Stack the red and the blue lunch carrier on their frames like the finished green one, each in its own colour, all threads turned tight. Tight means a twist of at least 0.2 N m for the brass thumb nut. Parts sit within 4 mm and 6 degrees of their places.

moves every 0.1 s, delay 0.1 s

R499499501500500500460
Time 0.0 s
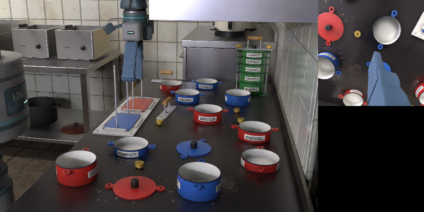C518 R483560504499600500514500599090e412439533

R496499502500498500460
R492499502500496500460
R487498503500493500460
R483498504500491500477
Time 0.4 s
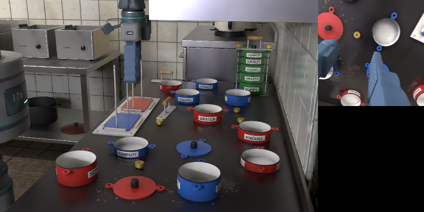C518 R481560504499600500510500599049e411438533

R483498505500491500500
R486499504500493500500
R491499503500495500500
R495499502500498500500
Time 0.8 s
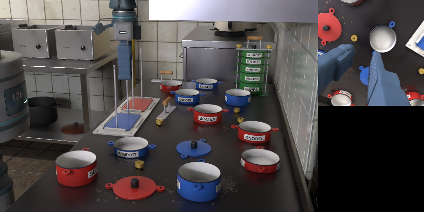C518 R475560506499600500498500600027e408435534

hold
hold
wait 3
R498498501
hold
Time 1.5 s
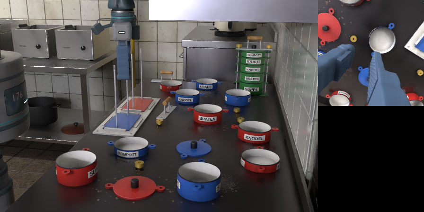C518 R475560506499600500498500600027e407435534

hold
R499498501
hold
B499499500
B496490500
B491476500
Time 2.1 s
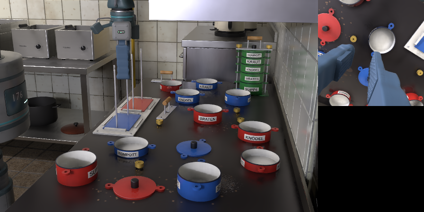C518 R474560506499600500498500600027e407434534

B486461500
B483452500
B482449500
B483453500
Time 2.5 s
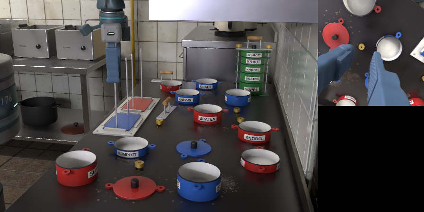C518 R467560493499600500498500600027e400434522

B486463500
B492478500
hold
hold
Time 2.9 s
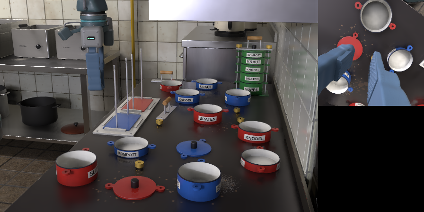C518 R459560478500600500498500600027e393434507

hold
hold
hold
hold
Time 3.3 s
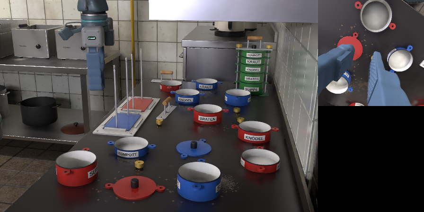C518 R460560479499600500498500600027e393434507

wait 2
R499498501
Re500504500
Re498506501
Re497508501
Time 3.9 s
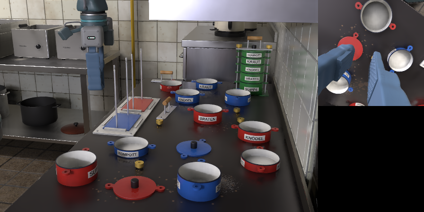C518 R460560479499600500498500600027e392434507

Re496508502
Re496510502
Re495512502
Re494513503
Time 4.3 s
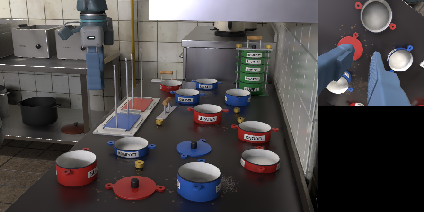C518 R460560479499600500498500600027e390437508

Re493514503
R499498501e493515503
Re493516503
Re493517503
